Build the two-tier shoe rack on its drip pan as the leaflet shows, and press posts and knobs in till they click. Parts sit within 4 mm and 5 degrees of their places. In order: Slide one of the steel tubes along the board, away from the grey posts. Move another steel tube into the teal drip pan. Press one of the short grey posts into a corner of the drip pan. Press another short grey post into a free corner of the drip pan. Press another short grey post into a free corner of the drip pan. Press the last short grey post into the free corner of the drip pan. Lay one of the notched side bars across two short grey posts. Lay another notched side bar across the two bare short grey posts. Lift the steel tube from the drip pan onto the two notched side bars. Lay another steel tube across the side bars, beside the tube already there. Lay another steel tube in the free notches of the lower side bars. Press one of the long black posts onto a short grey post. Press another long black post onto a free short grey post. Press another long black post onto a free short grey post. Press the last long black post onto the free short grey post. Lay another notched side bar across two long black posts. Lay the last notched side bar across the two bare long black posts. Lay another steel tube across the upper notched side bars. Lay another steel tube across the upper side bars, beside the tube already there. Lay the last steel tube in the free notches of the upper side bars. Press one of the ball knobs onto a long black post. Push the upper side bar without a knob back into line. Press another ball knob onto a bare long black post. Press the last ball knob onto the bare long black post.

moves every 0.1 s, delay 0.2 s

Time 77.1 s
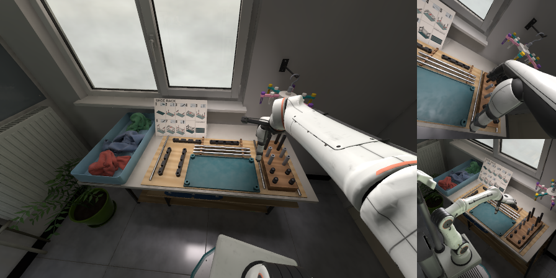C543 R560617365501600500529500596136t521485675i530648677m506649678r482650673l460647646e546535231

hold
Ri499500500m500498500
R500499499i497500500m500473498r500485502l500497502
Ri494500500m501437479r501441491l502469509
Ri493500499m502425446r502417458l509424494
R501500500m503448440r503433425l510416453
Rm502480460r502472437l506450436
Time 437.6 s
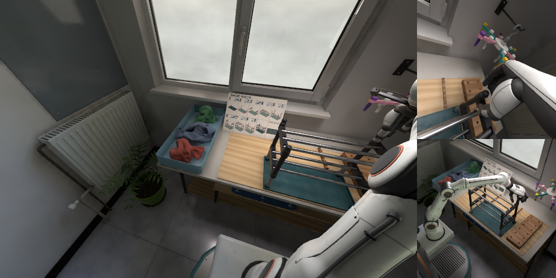C543 R690599366509600498586493551066t521523676i533610678m509611678r486560590l469557581e582547277

R499458499r500499502l500500502
R499460499l500499502
R499467499r500499501
R499476499r500499501
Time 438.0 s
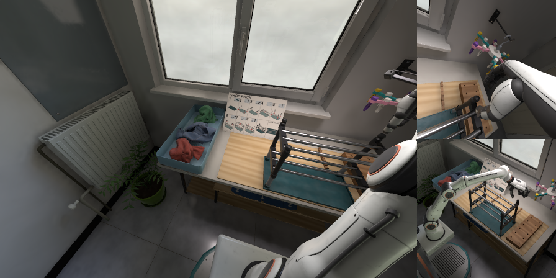C543 R690583366509600498586493551070t521520676i533612678m509612678r486558593l469556584e585549280

R499486499l501500500
hold
hold
hold
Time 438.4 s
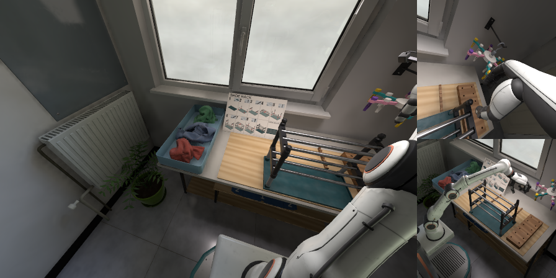C543 R690574366509600498586493551070t521520676i533612678m509612678r486557594l470555585e587552282

hold
hold
hold
hold
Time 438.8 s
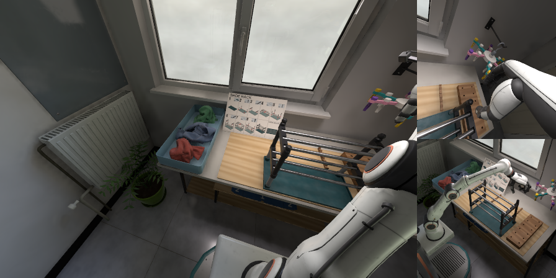C543 R690574366509600498586494551070t521520676i533612678m509612678r486557594l470555585e587552282

hold
hold
hold
hold
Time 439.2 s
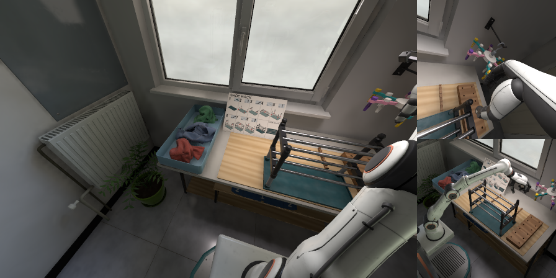C543 R690574366509600498586494551070t521520676i533612678m509612678r486557594l470555585e587552282

done
